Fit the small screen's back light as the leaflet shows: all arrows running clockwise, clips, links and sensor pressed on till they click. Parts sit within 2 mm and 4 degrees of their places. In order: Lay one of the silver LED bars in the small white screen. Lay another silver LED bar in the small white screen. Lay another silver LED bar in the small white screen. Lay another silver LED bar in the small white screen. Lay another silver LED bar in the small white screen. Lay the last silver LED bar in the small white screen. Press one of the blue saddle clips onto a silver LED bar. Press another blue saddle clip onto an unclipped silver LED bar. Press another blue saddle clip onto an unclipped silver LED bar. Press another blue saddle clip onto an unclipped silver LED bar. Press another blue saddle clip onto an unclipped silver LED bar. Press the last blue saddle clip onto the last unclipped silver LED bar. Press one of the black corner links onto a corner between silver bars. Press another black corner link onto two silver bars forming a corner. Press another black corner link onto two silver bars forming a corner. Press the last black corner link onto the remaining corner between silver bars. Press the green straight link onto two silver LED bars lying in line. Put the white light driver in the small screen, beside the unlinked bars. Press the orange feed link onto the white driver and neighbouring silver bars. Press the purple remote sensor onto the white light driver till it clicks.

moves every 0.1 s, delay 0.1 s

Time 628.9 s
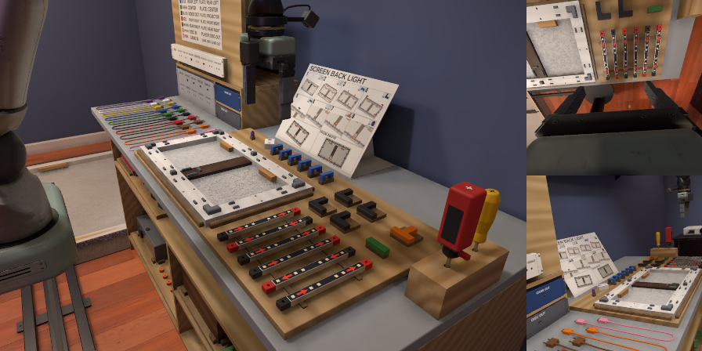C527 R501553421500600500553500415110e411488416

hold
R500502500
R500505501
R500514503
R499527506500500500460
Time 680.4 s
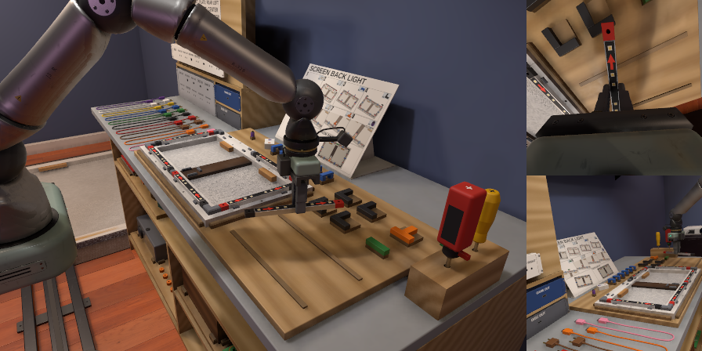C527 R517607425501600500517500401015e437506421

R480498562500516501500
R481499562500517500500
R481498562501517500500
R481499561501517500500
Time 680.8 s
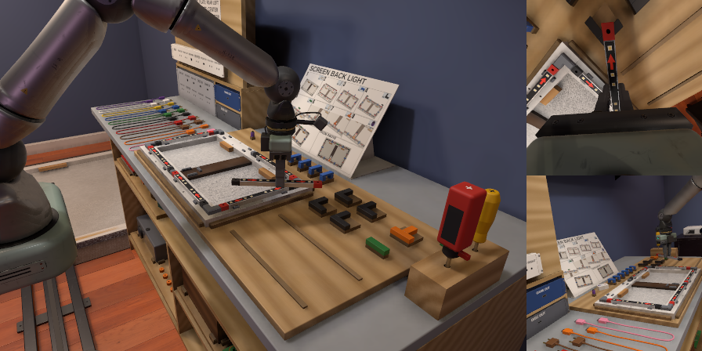C527 R508606452500600499491499400015e431503435

R481500561500517500500
R481501562500516500500
R481501562500516500500
R480502562500517500500
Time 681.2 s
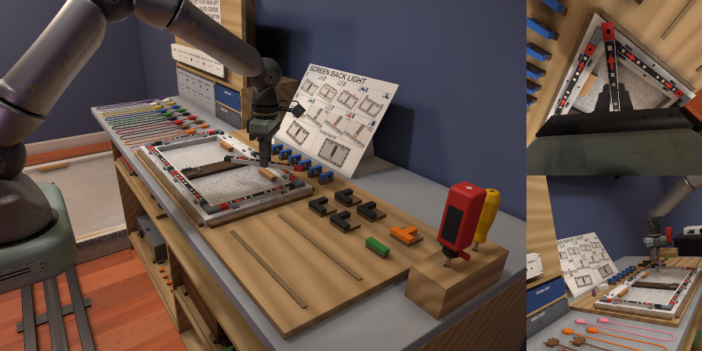C527 R499606479500600500466500406015e426504449

R481503562500517500500
R481503561501517500500
R480504561501517500500
R480505561500517499500
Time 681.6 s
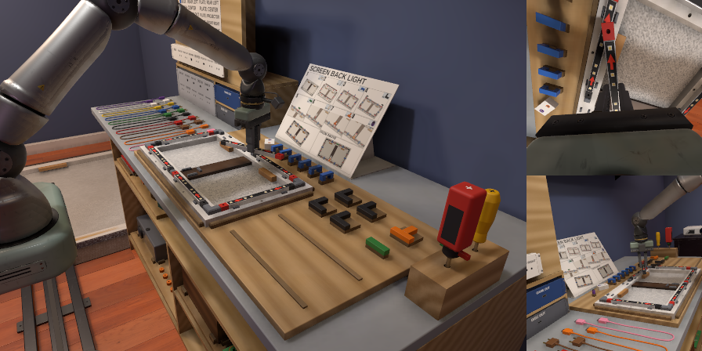C527 R491607506500600500443500418015e421510463

R482505561500516499500
R482505558500515500500
R484505550501514500500
R487506542501511500500
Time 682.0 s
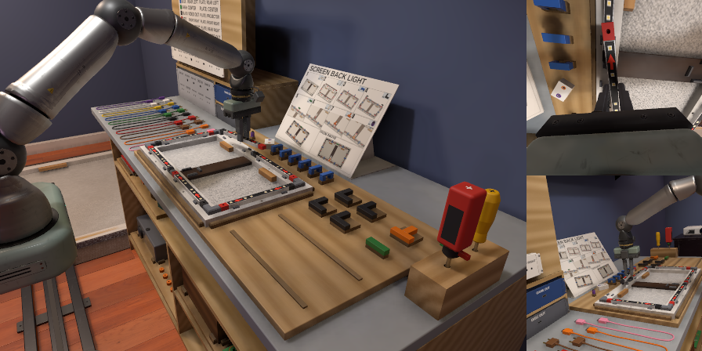C527 R482609533500600499424500435015e418520477

R491508530500508500500
R494511519500506500500
R497510510
R499508504
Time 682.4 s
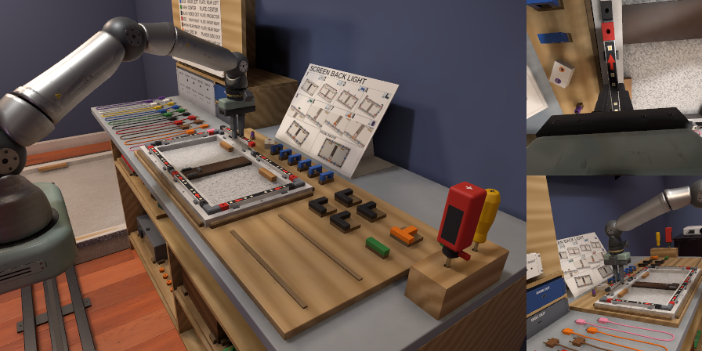C527 R477613547500600499416500446015e416529485

R500505501
R500502500
hold
hold
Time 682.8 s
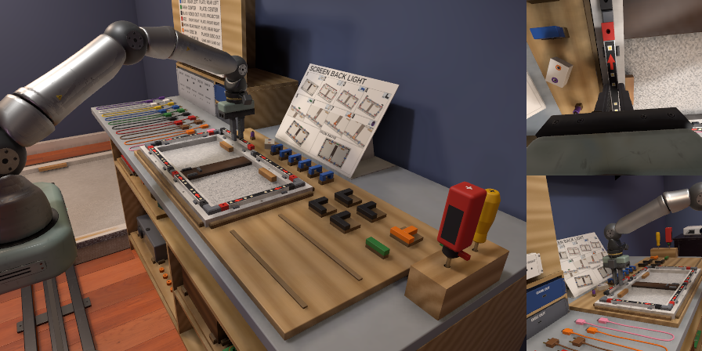C527 R477615548500600500416500446015e417531486

hold
hold
R500500500500501500500
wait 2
R500501500
R500502500
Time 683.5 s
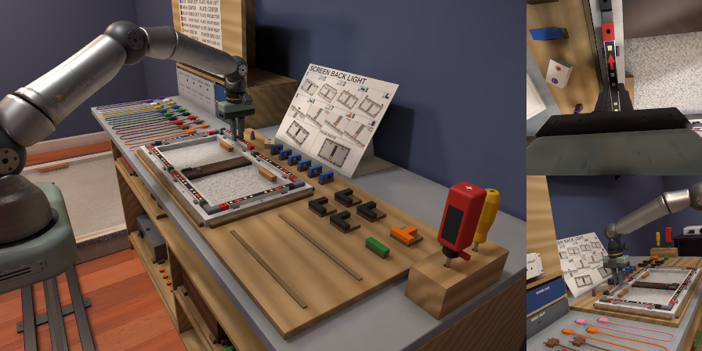C527 R477615548500600500415500447015e417531486

R500505500
R500508500
R500507500
R500505500
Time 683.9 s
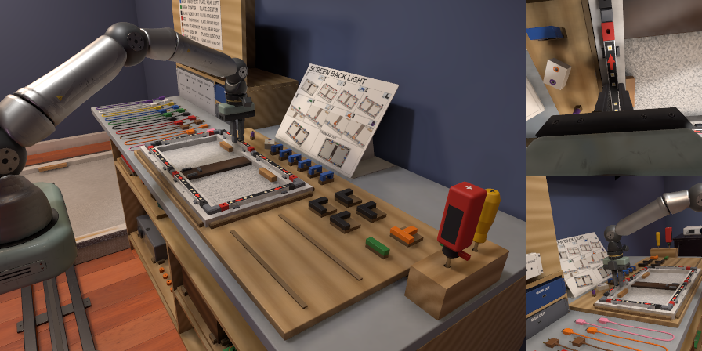C527 R477618548500600499415500447015e417532486

R500503500
R500503500
hold
hold
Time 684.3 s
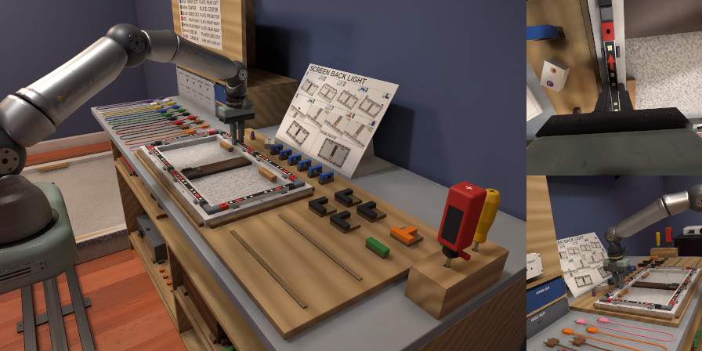C527 R477619548500600500415500447015e417532487

R500500500
hold
hold
hold
R500500500500500500511
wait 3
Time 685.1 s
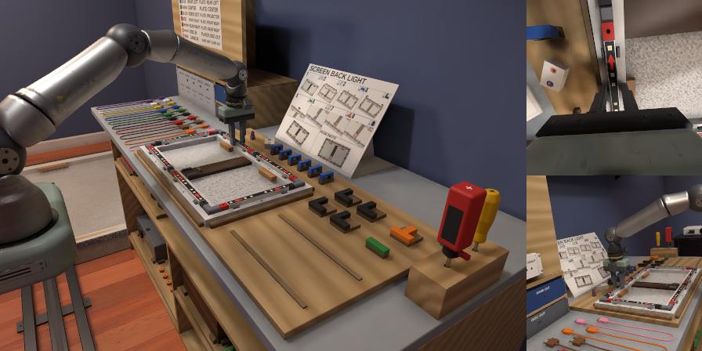C527 R477619548500600500415500447026e417532487

R501498500500499500500
R502493499500497500500
R505486498499493499500
R511480497499485499500
R517481496499477499500
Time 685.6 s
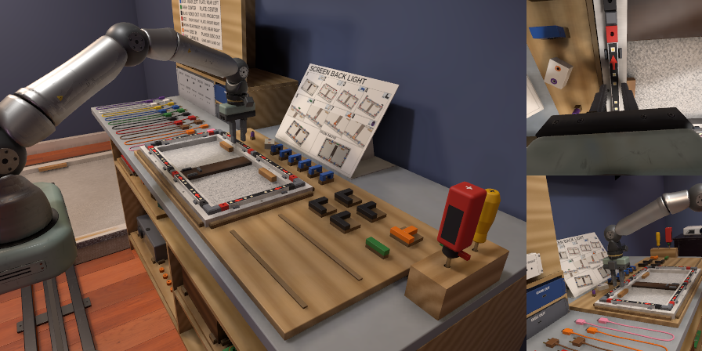C527 R478616548501600499418500442026e417532486

R523487494498469499500
R526494493498464498500
R528497493499462498500
R528498493499461497503
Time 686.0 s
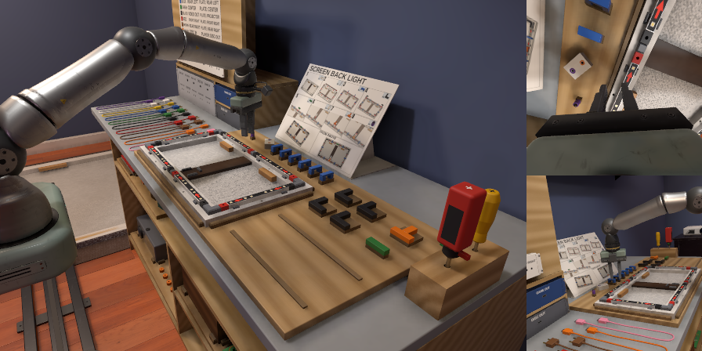C527 R488610545504600498451500413026e423534483

R529500493499461497500
R528500493500462497500
R527501493501463497500
R524502495501466498500
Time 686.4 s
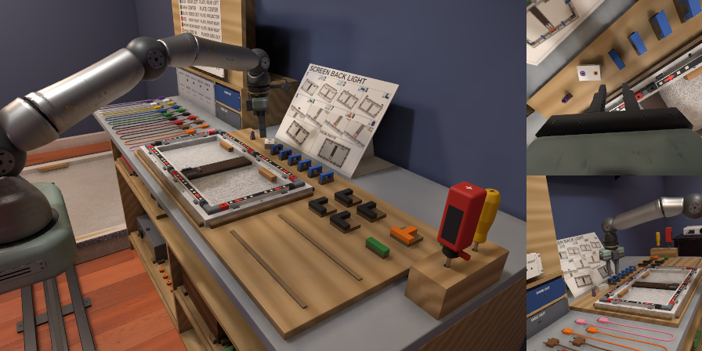C527 R500609542509600500508500400029e431540480

R521504496500472498500
R515506497500479498500
R509505498501487499500
R505504500501493499500
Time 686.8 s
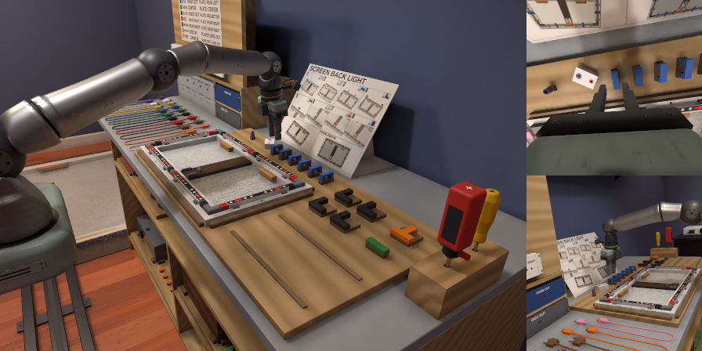C527 R509611540510599505549500413029e436545477

R502503500
R500501500
hold
hold
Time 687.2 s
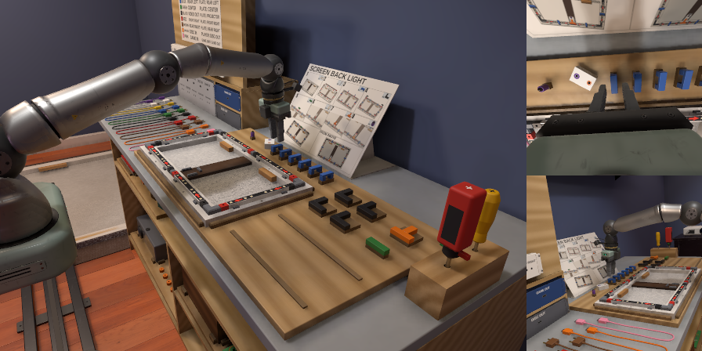C527 R510612540511599507555500416029e437546476

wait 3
R500503500
R500507500
R500510500500501501500
R500511500
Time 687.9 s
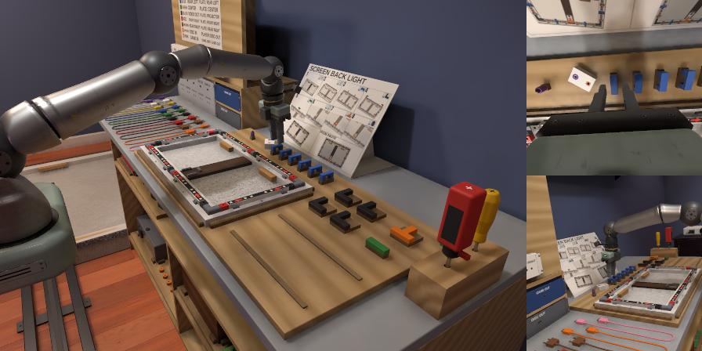C527 R510614540510599507554500416029e437546476

R500510500500501500500
R500508500
R500505500
R500503500
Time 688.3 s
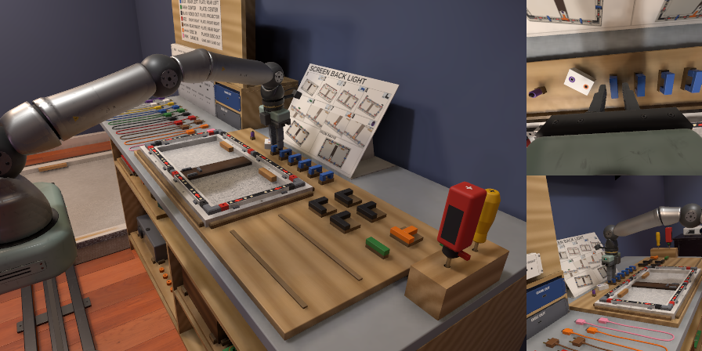C527 R510618540510599507553500415029e438548476

hold
hold
R500500500500500500471
hold
hold
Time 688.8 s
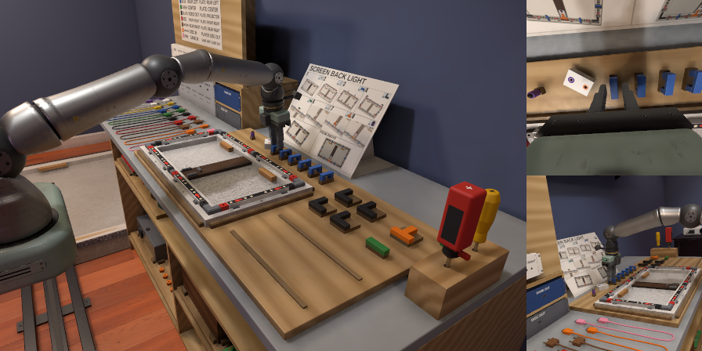C527 R510619540510599507553500415014e438549477

hold
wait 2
R499493500
R498485501
R491475503
